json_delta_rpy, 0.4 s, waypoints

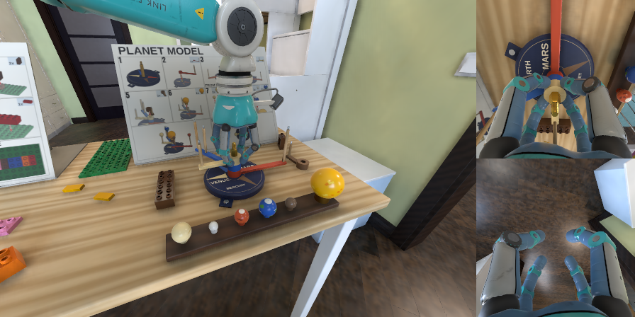R 411 -517 170, 2 -9 -100, 56 -83 9, 42, tips 0 -28 123, 28 0 123, 0 28 123, -28 0 123. L 479 6 59, -1 1 -100, -41 -91 0, 24, tips 0 17 123, 18 0 122, 0 -20 123, -19 0 123. Base. Head 0 31. Camera 168 0 241, 86 0 -51, 0 -100 0

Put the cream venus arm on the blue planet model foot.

{"right": {"position": {"x": 24.5, "y": 69.4, "z": -11.6}, "rotation": {"roll": 1.7, "pitch": 0.5, "yaw": 6.6}, "grip": 0.33, "thumb": {"thumb_x": 0.0, "thumb_y": 0.6, "thumb_z": -0.1}, "index": {"index_x": 0.0, "index_y": 0.0, "index_z": -0.1}, "middle": {"middle_x": 0.0, "middle_y": 0.8, "middle_z": 0.0}, "ring": {"ring_x": -0.1, "ring_y": 0.0, "ring_z": 0.0}}, "left": {"position": {"x": -0.4, "y": -0.2, "z": 4.0}, "rotation": {"roll": 0.0, "pitch": 0.1, "yaw": 0.0}, "grip": 0.28, "thumb": {"thumb_x": 0.0, "thumb_y": 7.2, "thumb_z": 0.4}, "index": {"index_x": 6.3, "index_y": 0.0, "index_z": 0.3}, "middle": {"middle_x": 0.0, "middle_y": -6.6, "middle_z": 0.4}, "ring": {"ring_x": -6.4, "ring_y": 0.0, "ring_z": 0.4}}}
